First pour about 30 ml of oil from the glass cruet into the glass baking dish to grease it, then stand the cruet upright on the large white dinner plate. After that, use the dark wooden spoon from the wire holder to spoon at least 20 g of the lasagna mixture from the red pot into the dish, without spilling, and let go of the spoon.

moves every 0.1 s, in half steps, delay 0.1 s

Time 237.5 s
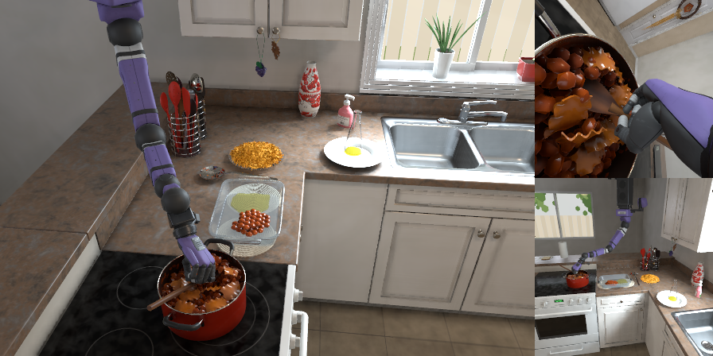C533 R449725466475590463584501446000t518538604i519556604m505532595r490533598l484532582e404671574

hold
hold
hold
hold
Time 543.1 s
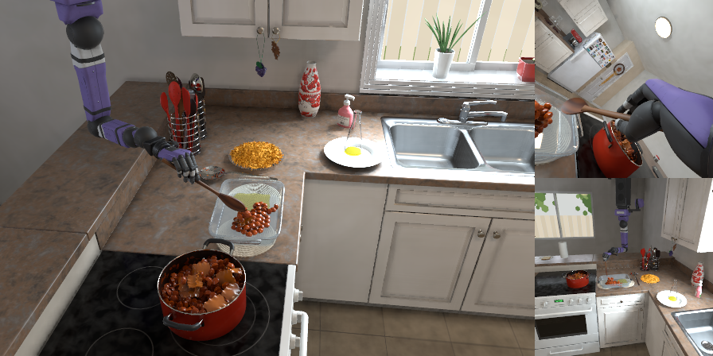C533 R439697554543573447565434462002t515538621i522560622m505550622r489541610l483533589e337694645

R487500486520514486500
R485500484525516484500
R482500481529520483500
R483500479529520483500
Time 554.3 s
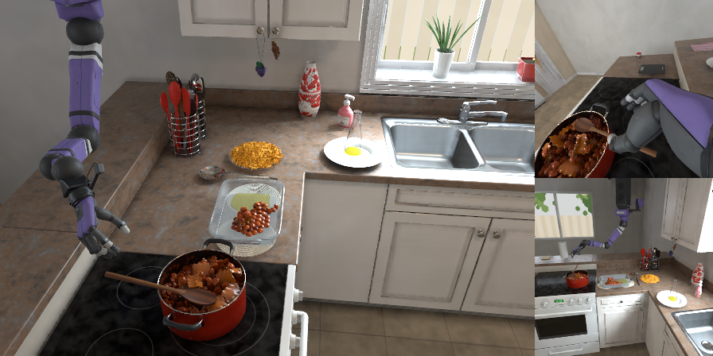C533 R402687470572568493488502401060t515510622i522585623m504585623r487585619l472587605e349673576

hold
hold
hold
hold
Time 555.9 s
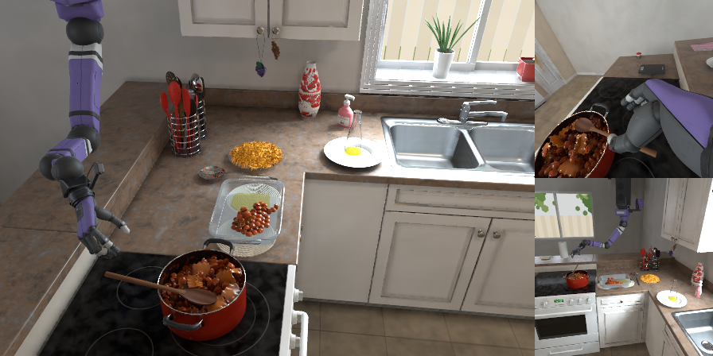C533 R402687470572568493488502401060t515510622i522585623m504585623r487585619l472587605e349673576

done
